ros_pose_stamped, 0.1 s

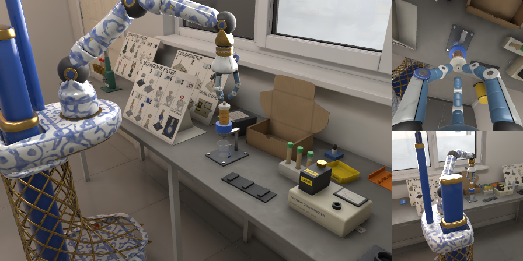R 447 -405 253, 0 0 -100, -17 -99 0, 23, tips 0 -20 146, 17 10 146, -17 10 146. Base. Camera -352 -1303 689, 54 72 -43, 79 -61 -3
pose: {position: {x: 0.4474, y: -0.4051, z: 0.2534}, orientation: {x: -0.997, y: 0.083, z: 0.002, w: 0.000}}
gripper: {position: 0.0233}
thumb: {thumb_x: 0.0000, thumb_y: -0.0196, thumb_z: 0.1465}
index: {index_x: 0.0167, index_y: 0.0097, index_z: 0.1463}
middle: {middle_x: -0.0173, middle_y: 0.0101, middle_z: 0.1464}
base: {forward: 0.0000, left: 0.0000, turn_left: 0.000}

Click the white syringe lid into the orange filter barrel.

pose: {position: {x: 0.4469, y: -0.4044, z: 0.2472}, orientation: {x: -0.997, y: 0.083, z: 0.002, w: 0.000}}
gripper: {position: 0.0237}
thumb: {thumb_x: 0.0000, thumb_y: -0.0197, thumb_z: 0.1463}
index: {index_x: 0.0169, index_y: 0.0100, index_z: 0.1464}
middle: {middle_x: -0.0176, middle_y: 0.0104, middle_z: 0.1465}
base: {forward: 0.0000, left: 0.0002, turn_left: 0.000}
